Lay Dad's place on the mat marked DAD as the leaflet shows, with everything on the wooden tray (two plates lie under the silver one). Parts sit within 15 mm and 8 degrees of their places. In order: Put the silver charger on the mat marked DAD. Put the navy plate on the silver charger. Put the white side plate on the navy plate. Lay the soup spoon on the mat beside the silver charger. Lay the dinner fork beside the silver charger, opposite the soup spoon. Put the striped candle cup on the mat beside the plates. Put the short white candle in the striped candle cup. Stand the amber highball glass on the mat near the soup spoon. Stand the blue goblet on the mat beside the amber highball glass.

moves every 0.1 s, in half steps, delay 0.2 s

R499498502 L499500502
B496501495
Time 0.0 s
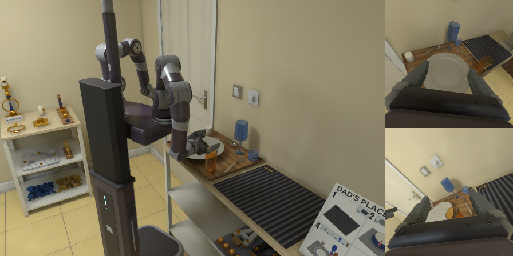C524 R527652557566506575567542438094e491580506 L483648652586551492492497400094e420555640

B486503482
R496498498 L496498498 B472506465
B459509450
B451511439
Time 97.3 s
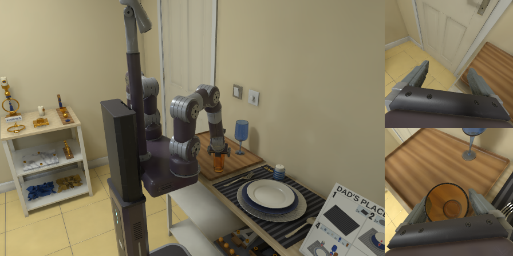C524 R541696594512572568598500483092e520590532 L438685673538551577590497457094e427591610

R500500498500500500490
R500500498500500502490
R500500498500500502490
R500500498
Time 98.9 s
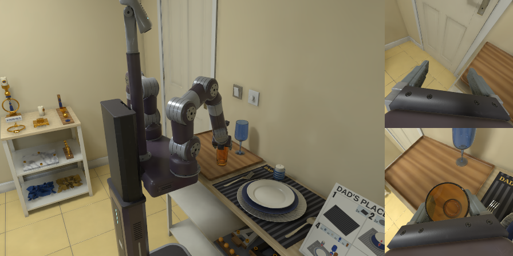C524 R549682587518572567596501474073e519578522 L437685673539551577590497457094e427591610

R611498412500536500500
R613498410500536498500
R611496410500536498500
R611496408500534500500
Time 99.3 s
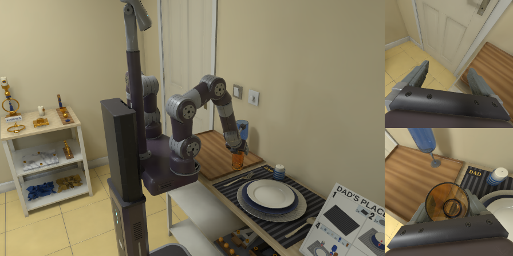C524 R571681570533572561588501452073e527578516 L438685673538551577590497457094e427591610

R611496408500534498500
R609498410500532498500
R609496410500530498500
R609494408498528500500
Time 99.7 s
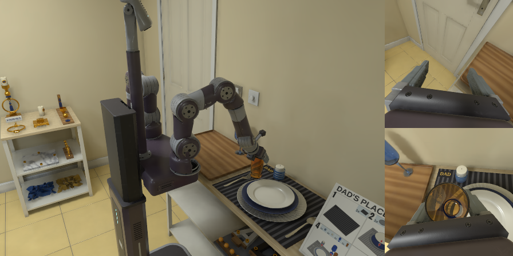C524 R594681552546572552574501433073e536580510 L438685673538551577590497457094e427591610

R607494408498526500500
R607496408500526498500
R607496410500524498500
R607494410500520498500
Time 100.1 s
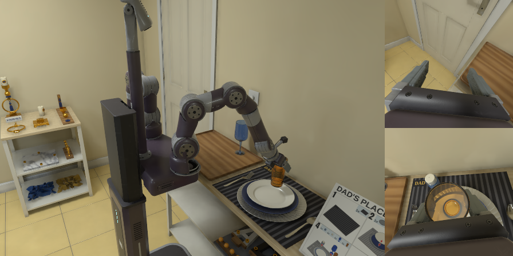C524 R616682533555573542560501420073e547583503 L438685673538551577590497457094e427591610

R605492410500518498500
R603494409500518498500
R599498413500516498500
R590504421498514498500
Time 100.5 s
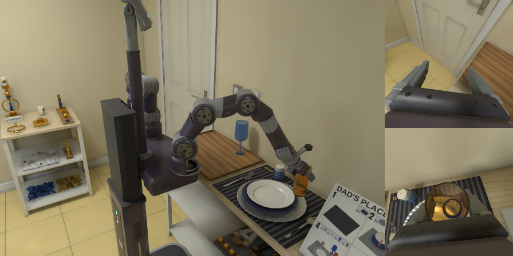C524 R638682515560572535549501413073e559589495 L438685673538551577590497457094e427591610

R569522440498510498500
R546540460500508498500
R523546479
R508540492
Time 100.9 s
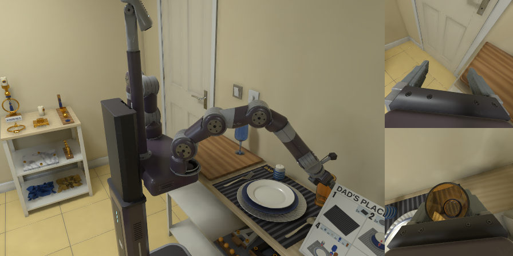C524 R655687501562573529542501409073e567600490 L438685673538551577590497457094e427591610

R500530498
R498520500
R498508500
hold
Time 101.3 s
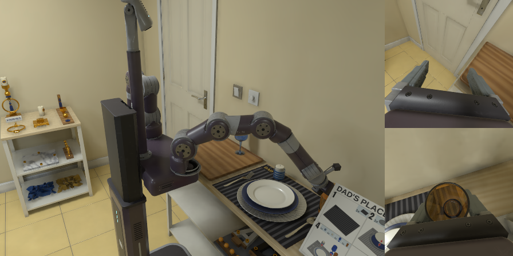C524 R657695500563572528540501409073e570607489 L438685673538551577590497457094e427591610

hold
hold
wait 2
R496492502
R494492502
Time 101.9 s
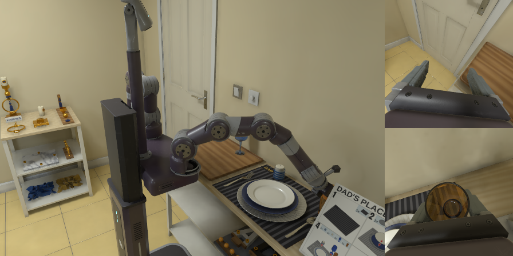C524 R657696500563572528540501409073e570607489 L438685673538551577590497457094e427591610

hold
hold
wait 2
R498500500
R498502500
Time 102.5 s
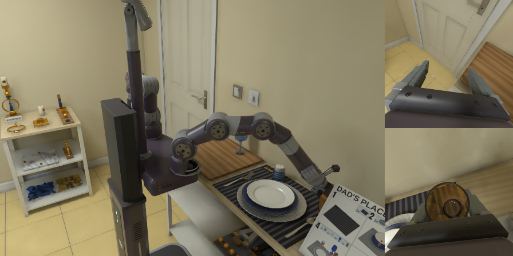C524 R657696500563572528540501409073e569607489 L438685673538551577590497457094e427591610

R498504500
R498502500
R496496500
hold
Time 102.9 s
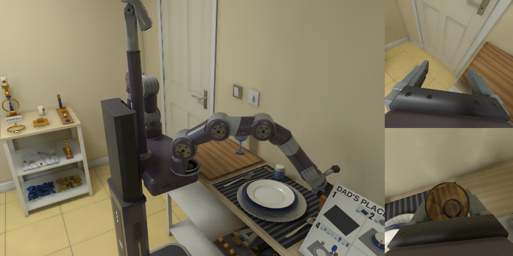C524 R657697500563572528540500409073e570607489 L438685673538551577590497457094e427591610

hold
hold
hold
hold
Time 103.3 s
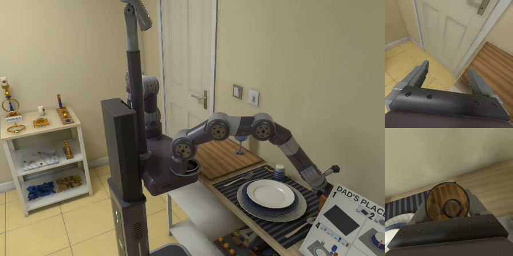C524 R657697500563572528540500409073e570607489 L438685673538551577590497457094e427591610

R498498500500500500513
hold
hold
hold
hold
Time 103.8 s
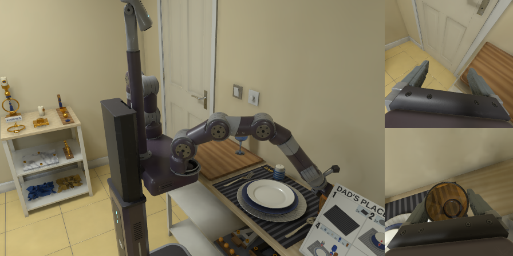C524 R657697500563572528540500409086e570607489 L438685673538551577590497457094e427591610

hold
hold
hold
R498498498
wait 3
R490478497
R482456493
R477434489500500498500
R470426490
R464424504500496500500
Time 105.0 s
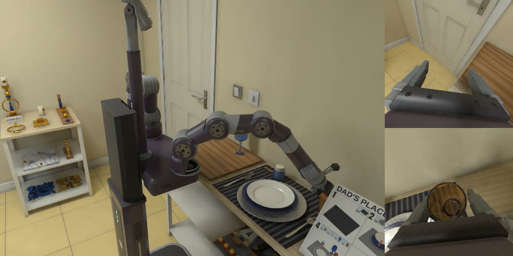C524 R655691499563572528540500408086e567600488 L438685673538551577590497457094e427591610

R461432522500494500508
R457446556500490500500
R451460587500484498500
R444466609500478498500
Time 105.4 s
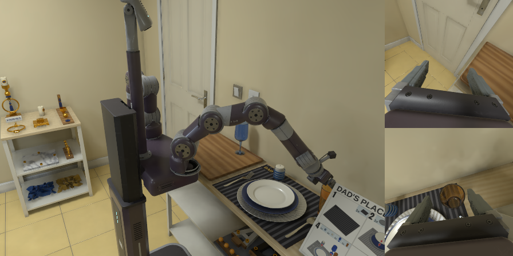C524 R648677501564571530543500410094e559587491 L438685673538551577590497457094e427591610

R440466617502476498500
R437466621502476500500
R437470623502474500500
R437472625502472498500
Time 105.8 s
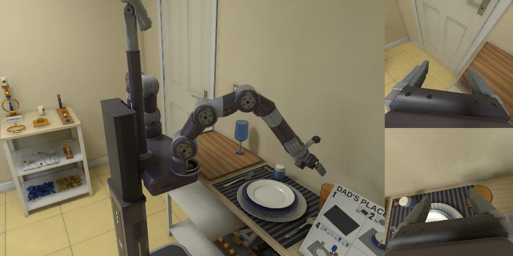C524 R636670523560570539555499417094e551579500 L438685673538551577590497457094e427591610

R437474623504472498500
R435476625504472500500
R435478625502472500500
R435480623502472498500
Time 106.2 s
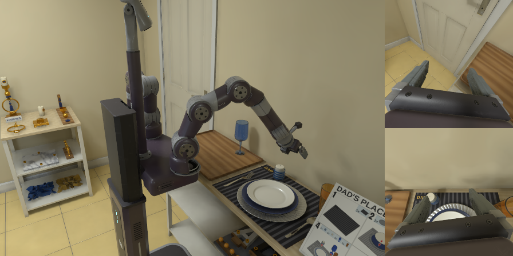C524 R623664549552569550570499428094e544575510 L438685673538551577590497457094e427591610

R433482623504470498500
R435484623504472498500
R435486623504472500500
R433490625504472500500
